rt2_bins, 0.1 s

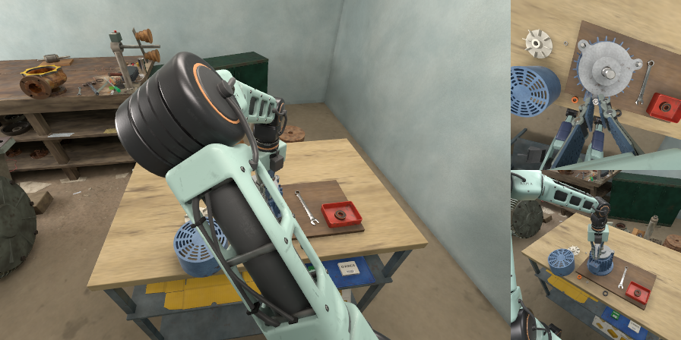R 507 38 178, -1 0 -100, 56 -83 0, 12. Base. Head -7 40. Camera 5 126 709, 76 -9 -65, -11 -99 0

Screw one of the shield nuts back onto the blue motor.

0 128 129 129 128 128 120 214 128 128 128 128 128
